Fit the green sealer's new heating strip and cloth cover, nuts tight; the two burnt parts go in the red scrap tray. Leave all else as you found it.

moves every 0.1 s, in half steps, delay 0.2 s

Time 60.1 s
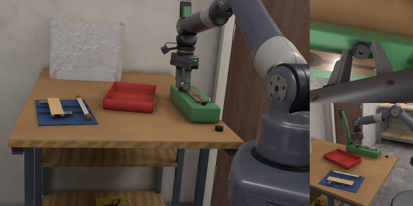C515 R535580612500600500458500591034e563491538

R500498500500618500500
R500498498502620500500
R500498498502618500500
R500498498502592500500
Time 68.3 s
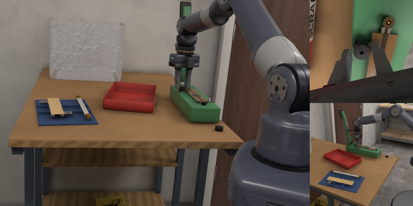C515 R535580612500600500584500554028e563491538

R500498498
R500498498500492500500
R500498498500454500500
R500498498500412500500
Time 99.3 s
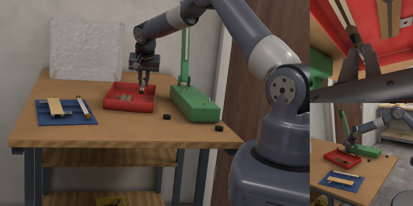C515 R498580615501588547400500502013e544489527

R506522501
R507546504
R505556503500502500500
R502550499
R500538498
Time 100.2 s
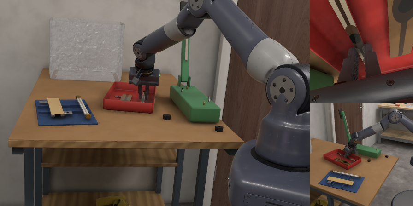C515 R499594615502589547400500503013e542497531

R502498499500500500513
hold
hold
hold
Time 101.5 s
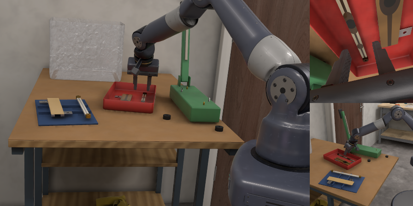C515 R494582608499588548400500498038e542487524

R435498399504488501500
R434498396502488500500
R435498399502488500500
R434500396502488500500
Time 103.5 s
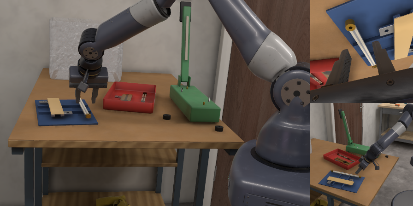C515 R455582547486585551404500472038e526480492

R490530559500494500500
R492532554500494500500
R496532534
R499530514
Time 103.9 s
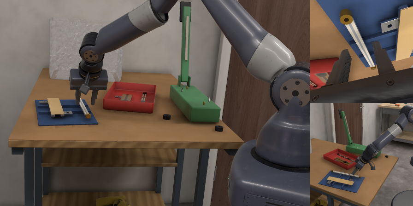C515 R453588557483585550405500469038e523487499

R499516504
hold
hold
R502498499
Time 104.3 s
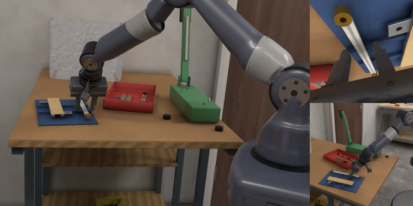C515 R452593561483585550405500468038e522490501

R502498499500500500462
hold
hold
hold
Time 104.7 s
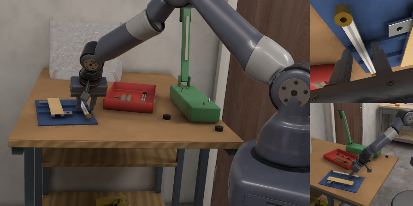C515 R452593560483585550405500468019e522490501

hold
hold
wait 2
R502482500
R502464500
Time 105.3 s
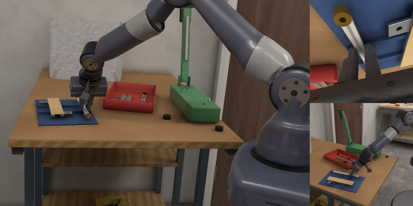C515 R452593560483585550405500468013e522490501

R506446499
R518438504
R550442514500502500500
R587460524500504500500
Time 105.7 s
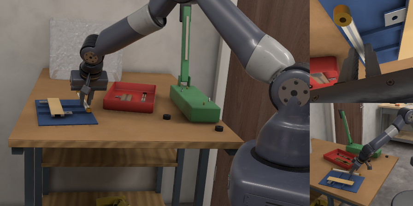C515 R454582561483585550405500468013e526484499

R604480528500504500500
R612492530500506500500
R616498531500506498500
R614500531500504498500
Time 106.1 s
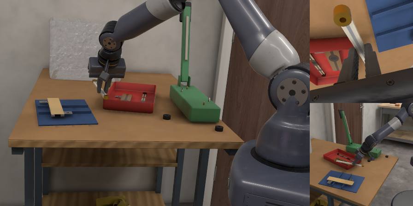C515 R472577566484585551405499470013e539473501

R616500531500504500500
R616498531500506500500
R614498531502506499500
R614500531502506499500
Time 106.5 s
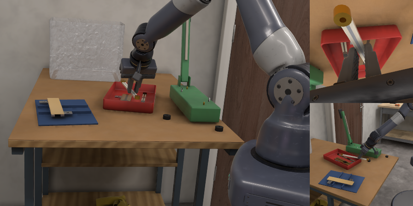C515 R500577574486585551403499474013e551466503

R614500531500506500500
R612498530500506500500
R612498530500506500500
R610498530500504498500
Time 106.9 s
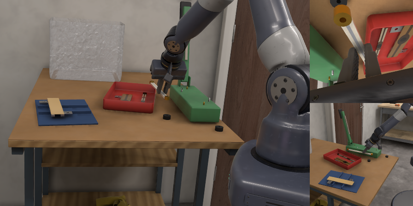C515 R522577581488584552403500478013e563462505

R602498528500504498500
R585498524500504500500
R550498514
R518498504
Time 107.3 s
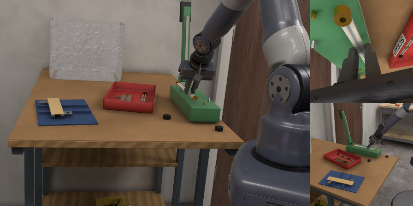C515 R547577588490584553402500481013e573461508

R500498500500502498500
hold
hold
R500500500
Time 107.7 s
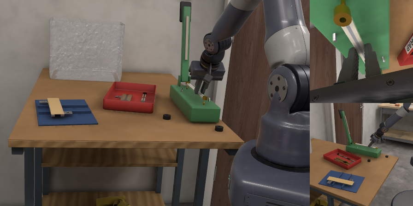C515 R549577588491584553402500482013e573461508

R500502498
R500506498502500500500
R500508500
R500512500
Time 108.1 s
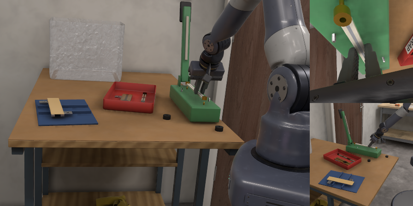C515 R549577588491584553402500482013e573461508

R500514498
R500514498
R500514500
R500508500
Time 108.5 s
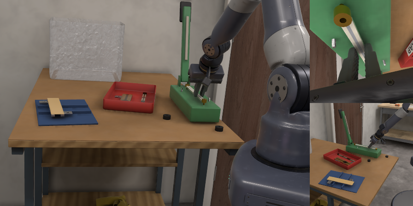C515 R549580588491584553402500482013e572462510

hold
hold
R500500500500500502513
hold
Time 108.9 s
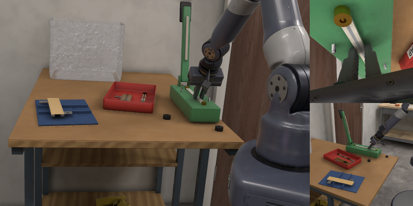C515 R548582588491584553402500482013e572463511

hold
hold
hold
hold
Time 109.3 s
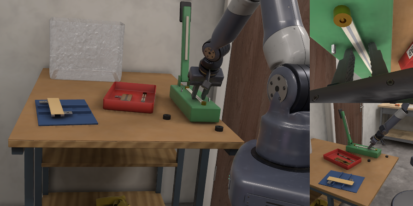C515 R548582588490584553402499482026e572463511

hold
hold
R500500498
R499500498
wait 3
R500484498500498500538
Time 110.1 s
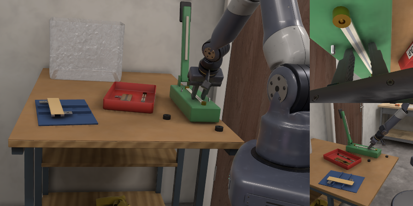C515 R548582588490584553402499482026e572463511

R497468497
R474464490
R445472481500498498500
R414484472500496498500
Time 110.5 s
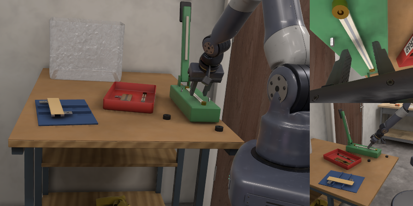C515 R546577587489584553402499481046e572461507

R389494464502496500500
R381500462
R380500460500496502500
R380500460500494502500
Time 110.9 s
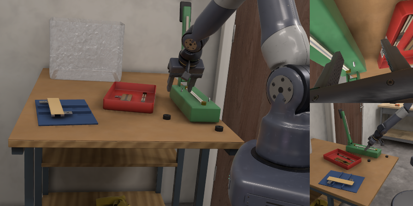C515 R520575579489584554402500479064e563461503

R382500460
R382498460500496500500
R380498460500494500500
R384498461
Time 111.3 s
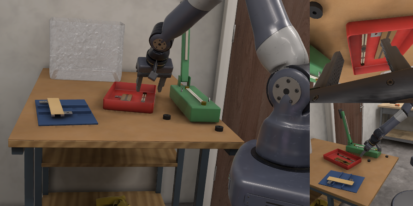C515 R497575571487584553403500476064e550465500

R380498460501496502500
R380498460501494502500
R384500461
R384498461500496502500
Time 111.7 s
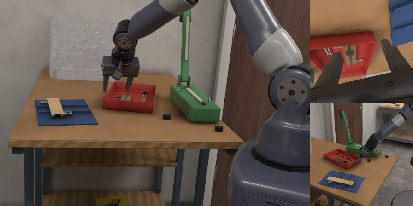C515 R470575562485583553404500473064e537472497

R383498463500494502500
R383498463
R390504462502496500500
R418528471502494500500
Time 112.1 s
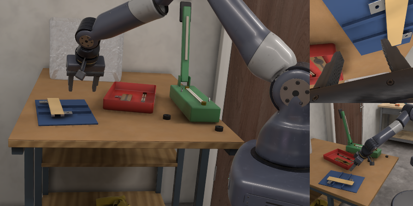C515 R444575553483583553405500470064e523484494

R454548485
R482534496
hold
R502498500
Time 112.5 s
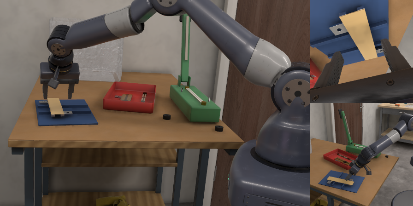C515 R431582548482583553405500468064e514496493

hold
R501500504
R497508524
R490520545
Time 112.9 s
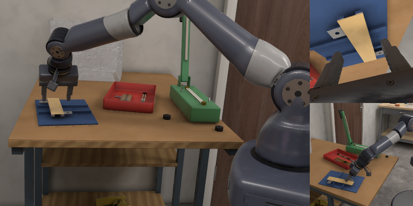C515 R431582549482583553405500468064e514496493

R485528554
R488532551
R493532531
R497528514
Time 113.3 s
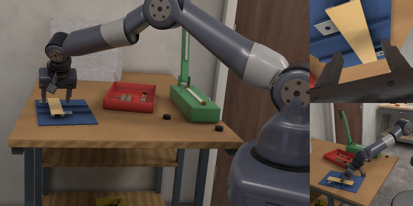C515 R428589559482583553405500468064e511506499

R499514504
hold
hold
hold
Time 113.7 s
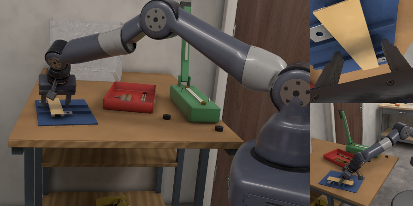C515 R428593561482583553405500468064e510510500

hold
hold
R502498499
hold
hold
hold
R502498500500498500469
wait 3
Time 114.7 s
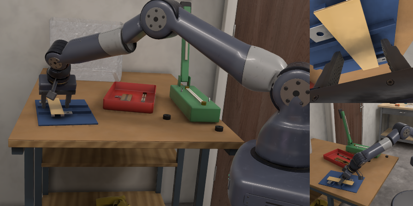C515 R428593561482583553406500467057e510509500

hold
hold
hold
R502498500500500502492
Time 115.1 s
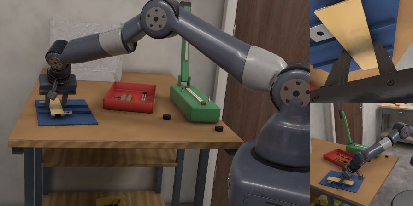C515 R428592561482583553406500467040e510509500

hold
hold
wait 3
R502484499
R504464499
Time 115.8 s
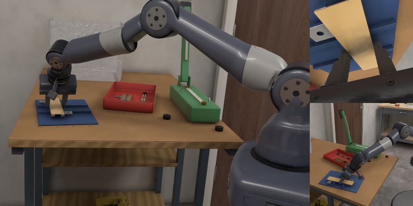C515 R428592561481583552406499467040e511509500

R508442502
R521430505500502500500
R558440516500504500500
R594460528
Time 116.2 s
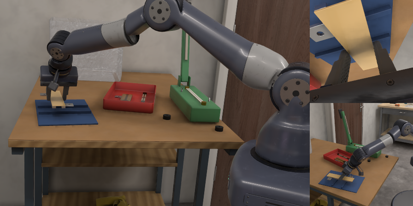C515 R430582561481583553406499467040e514501499

R613480534500504498500
R617492533500504498500
R620500532500504500500
R623500535500506500500
